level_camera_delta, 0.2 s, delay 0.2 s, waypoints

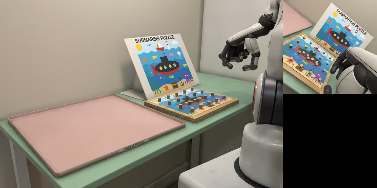R 383 221 1018, -1 100 0, -71 -1 70, 22, tips 24 36 155, 24 97 156, 9 62 105, -14 57 94, -30 56 84. Base. Camera 374, 0 30 95, 100 1 0

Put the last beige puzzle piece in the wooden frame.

done
